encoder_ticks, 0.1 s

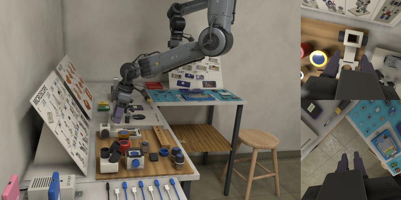R joints 27 61 -60 115 -74 -36 132, 300 -300 264, 0 0 -100, 0 -100 0, 17. L joints -7 4 -12 78 16 -59 29, 401 240 91, 23 13 -97, 50 -86 0, 52. Torso joints 697. Base. Camera -65 1187 515, 30 -90 -31, -94 -33 5
2352,2739,1364,3359,1205,1635,3544,17,1967,2088,1907,2941,2228,1382,2377,52,697,0,0,2048

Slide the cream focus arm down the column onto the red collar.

2352,2739,1364,3359,1205,1635,3544,17,1982,2081,1910,2895,2221,1409,2381,52,697,0,0,2048
